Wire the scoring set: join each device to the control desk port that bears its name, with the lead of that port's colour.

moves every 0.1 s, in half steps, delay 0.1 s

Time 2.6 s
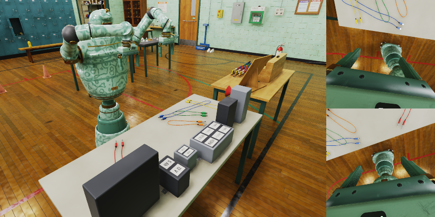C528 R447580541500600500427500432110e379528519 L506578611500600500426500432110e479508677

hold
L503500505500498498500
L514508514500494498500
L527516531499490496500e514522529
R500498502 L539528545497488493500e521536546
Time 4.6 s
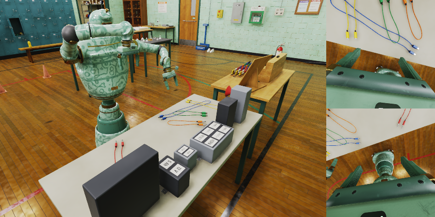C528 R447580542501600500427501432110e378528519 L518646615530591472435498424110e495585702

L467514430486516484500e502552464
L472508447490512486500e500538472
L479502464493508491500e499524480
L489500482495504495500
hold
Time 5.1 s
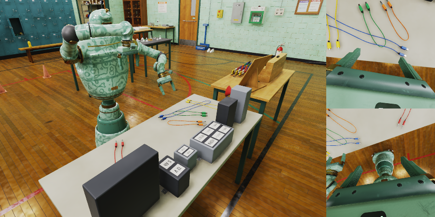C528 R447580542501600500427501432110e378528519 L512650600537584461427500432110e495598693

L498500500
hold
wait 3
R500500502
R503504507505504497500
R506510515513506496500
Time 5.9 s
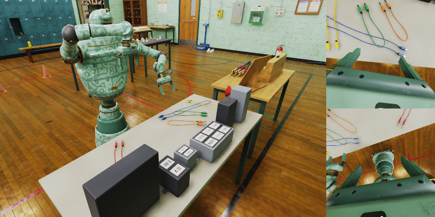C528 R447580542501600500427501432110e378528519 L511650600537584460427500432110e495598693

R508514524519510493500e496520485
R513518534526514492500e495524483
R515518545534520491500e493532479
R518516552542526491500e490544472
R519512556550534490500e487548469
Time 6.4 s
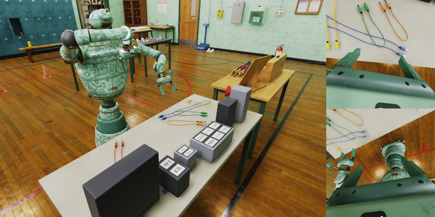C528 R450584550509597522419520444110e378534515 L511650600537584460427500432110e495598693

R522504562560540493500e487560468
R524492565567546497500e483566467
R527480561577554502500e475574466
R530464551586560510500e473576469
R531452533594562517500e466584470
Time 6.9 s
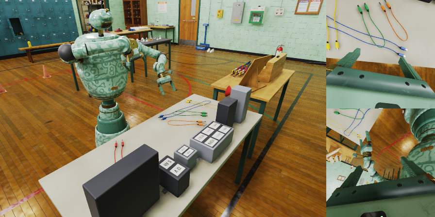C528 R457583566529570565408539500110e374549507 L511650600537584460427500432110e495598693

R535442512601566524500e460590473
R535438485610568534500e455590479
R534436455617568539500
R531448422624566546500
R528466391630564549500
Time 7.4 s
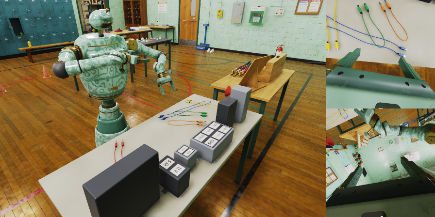C528 R466568562564511576427477565110e363570501 L511650600537584460427500432110e495598693

R519492367634562550500
R506522351636560550500
R491554343638558549500
R473584342634558546500e426566519
R455612349633558544500e424554520
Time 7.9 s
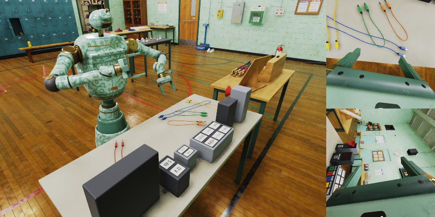C528 R468572526596484522483402505110e346590502 L511650600537584460427500432110e495598693

R436628366625560538500e425544522
R419644388618562535500e427538525
R403650409608562534500
R389648432598562532500
R382642451588562530500
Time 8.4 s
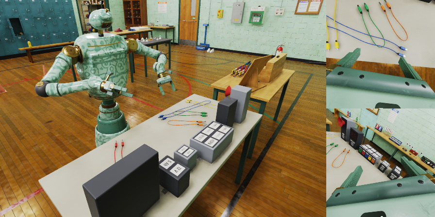C528 R448607496593523470488444418110e327600507 L511650600537584460427500432110e495598693

R379630470578562529500
R381614487566558529500
R383598499556554527500e459498518
R392582507547548526500e463500518
R401568512537544522500e469498515
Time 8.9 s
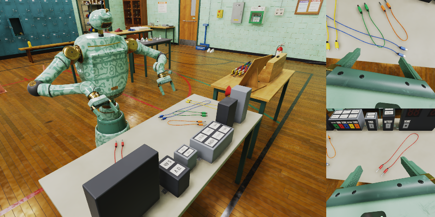C528 R418638491562566458450492414110e313601513 L511650600537584460427500432110e495598693

R415552513529538521500e474494510
R431538513523530518500e481496507
R446528510516522515500e485496506
R460518508511516510500e489496504
R477508504505508507500e493498503
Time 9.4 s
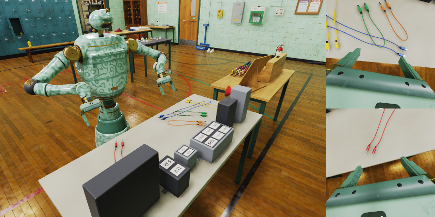C528 R400649494540582459429500430110e306600516 L511650600537584460427500432110e495598693

R491504503504504503500
hold
R500500500500500500500
hold
hold
B502502500
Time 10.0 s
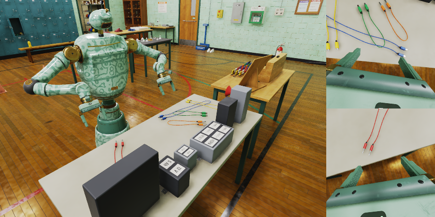C528 R398650494537584460427500432110e305600516 L511650600537584460427500432110e495598693

B505506501
B509510502
B512514503
B516518503
B519522504
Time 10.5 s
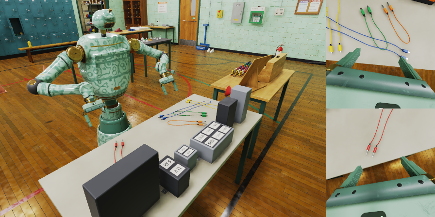C528 R405650494537584460427500431110e311600516 L518650601537584460427500431110e500598694

B522526505
B524529506
B526531506
B529533506
B531536506
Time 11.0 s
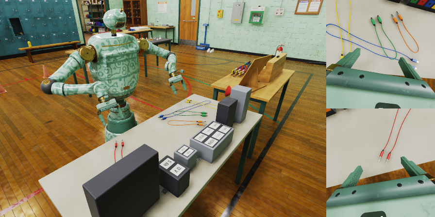C528 R426650496538584461429500430110e331600516 L537650604538584461429500430110e516598697

B532537507
B532538507
B533539507
B533539507
B533539507
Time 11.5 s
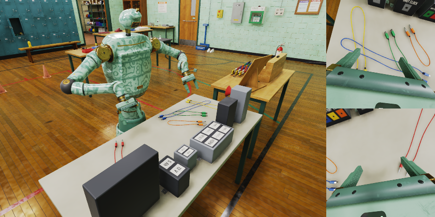C528 R456650498539584462430500428110e359600516 L564650610539584462430500428110e540598702

B533538507
B531536507
B530535507
B527532506
B525530505
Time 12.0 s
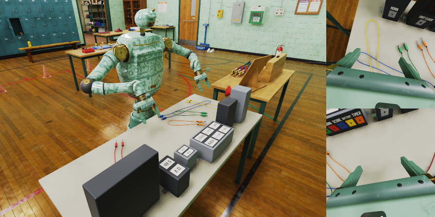C528 R484650502540584463432500427110e387600516 L589650615540584463432500427110e564598707

B523527505
B520523504
B517519504
B514516503
B510512502
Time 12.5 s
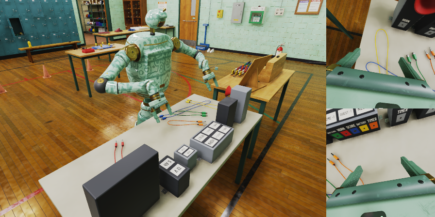C528 R503650504541584464433500426110e407600517 L606650620541584464433500425110e580598711

B506507501
B503503501
hold
hold
hold
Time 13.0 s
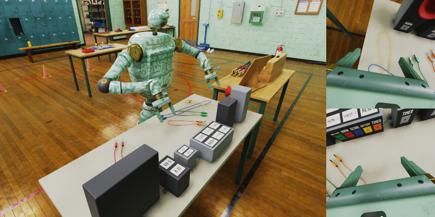C528 R506650504541584464434500425110e412600518 L609650620541584464434500425110e584598712

hold
R513504510500496500500
R531512523500490500460
R558522544500480498460
R577530561498472498460
R591536573498466498460
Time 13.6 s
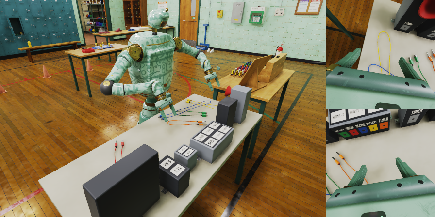C528 R513652509544584467439500421070e417605518 L609650620541584464434500425110e584598712

R597536578498464498500
R600534581500464498500
R600534581500464498500
R601532579498464498500
R599534579498464498500
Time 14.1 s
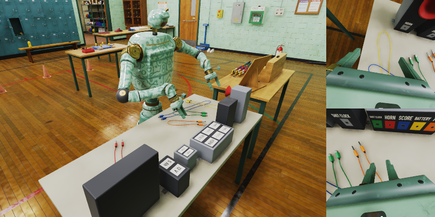C528 R538662529553583481467500406030e438621524 L609650620541584464434500425110e584598712

R593536576500466498500
R584538568500470498500
R563532551500476498500e558506519
R539520533500484498500e537500510
R518508515
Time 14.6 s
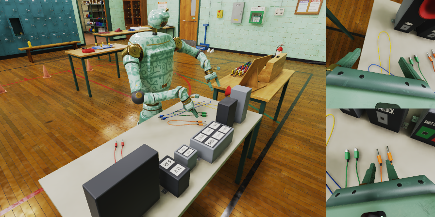C528 R561671547556582496494500400030e459626532 L610650620541584464434500425110e584598712

hold
hold
hold
hold
R505516495500500500494
R512532490
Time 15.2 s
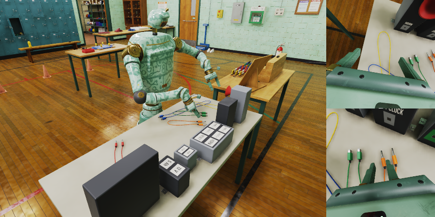C528 R563673548557582498497500400030e462626532 L609650620541584464434500425110e584598712

R514542490
R511544492
R505538497
R500526500
R500512500
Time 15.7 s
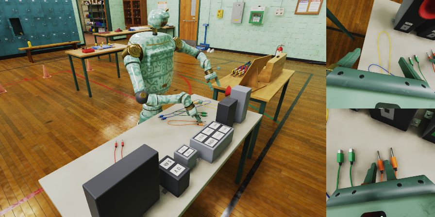C528 R566683546557582498497500400024e464628535 L609650620541584464434500425110e584598712

R500504500
hold
hold
hold
R500502500500500500476
hold
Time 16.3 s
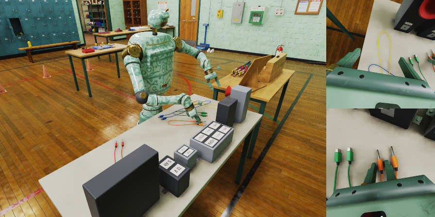C528 R566684546557582498497500400024e464628536 L609650620541584464434500425110e584598712

hold
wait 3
R500494500
R500482498
R494464489500502500500
R483452479500506500500
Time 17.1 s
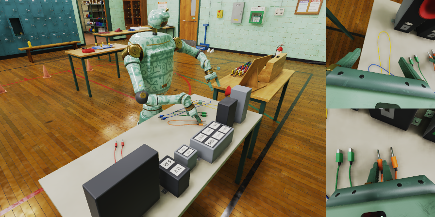C528 R566682546557582498497500400013e464628535 L610650620541584464434500425110e584598712

R465446454500512500500
R445446428500518500500
R430456408502522500500
R421470398500526500500
R418484394500526500500e421466463
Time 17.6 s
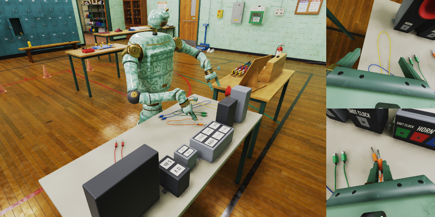C528 R553669529556582490483500402013e452623527 L609650620541584464434500425110e584598712

R416494393500526500500e422464469
R417498389500528500500e425464476
R416500391500528500500
R415500389500528500500
R414500391500528500500
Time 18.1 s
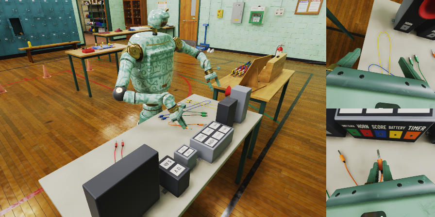C528 R531668501553582477459500409013e433614520 L609650620541584464434500425110e584598712

R414502391500528500500
R416504391498526502500
R421508396498526502500
R432514404500524500500
R458524422500518500500
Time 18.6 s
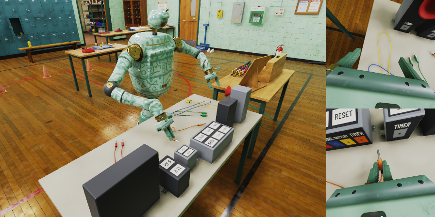C528 R510669473545582465439500421013e420606517 L609650620541584464434500425110e584598712

R485532445498510500500
R505530468
R511520483
R509510495
hold
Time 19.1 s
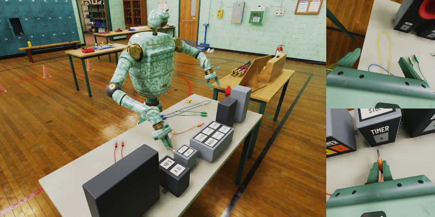C528 R508675462543581461434500425013e424608517 L609650620541584464434500425110e584598712

hold
hold
hold
hold
hold
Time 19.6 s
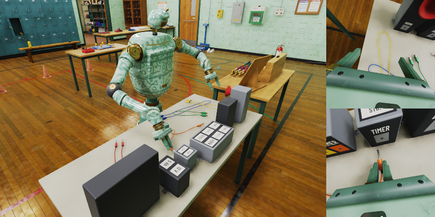C528 R508676462543581461434500425013e424608517 L609650620541584464434500425110e584598712

R499496494
R498494486
R498490477502500500500
R498490473
R504490474
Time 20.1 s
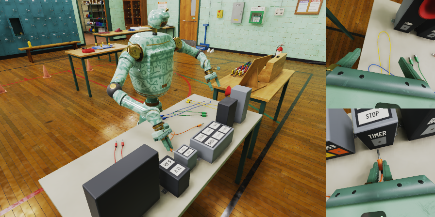C528 R508674459543582462434500425013e425608517 L609650620541584464434500425110e584598712

R511494480
R515498482
R517498484
R514498486
R512498490498500500500
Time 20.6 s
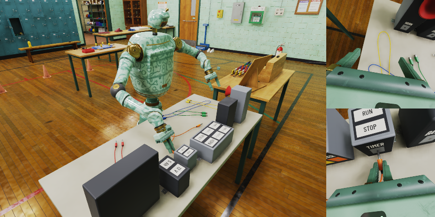C528 R510674454543582463434500425013e431608516 L609650620541584464434500425110e584598712

R507496495
R502496498
hold
hold
hold
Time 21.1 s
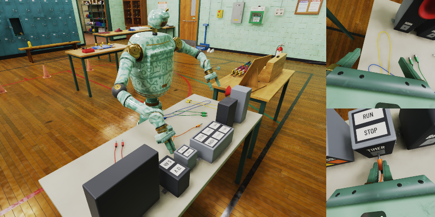C528 R512674453542582462434500425013e433608516 L609650620541584464434500425110e584598712

hold
R507496495
R514496490
R519498483
R524498478
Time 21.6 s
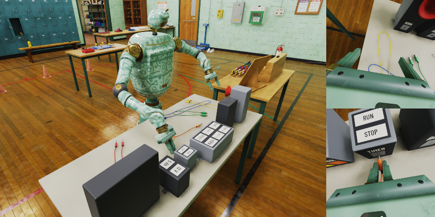C528 R513674452542583462434500425013e434608515 L609650620541584464434500425110e584598712

R524498479
R528498474
R531500473
R526500478
R519498481
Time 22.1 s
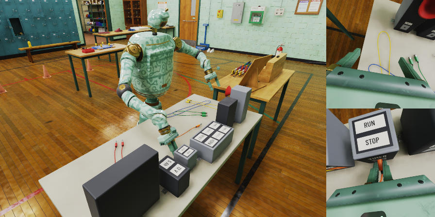C528 R515674449541583463434500425013e440609515 L609650621541584463434500425110e584598712

R519498481
hold
hold
hold
R516498486
R509498491
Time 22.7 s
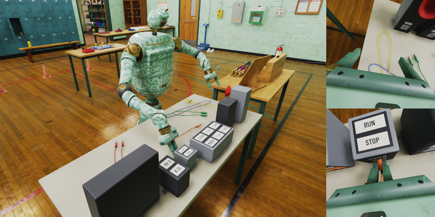C528 R515674449541584464434500425013e441609515 L609649621541584463434500425110e584598712

R505498497
R500496502
hold
R502496502
hold
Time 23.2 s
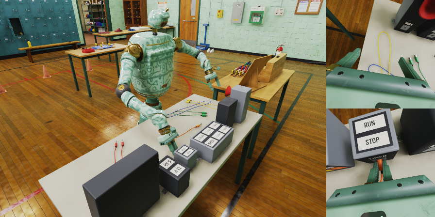C528 R515674449542583462433500425013e439609515 L610650620541584464434500425110e584598712

hold
R500496502498500498512
hold
hold
hold
R498496502
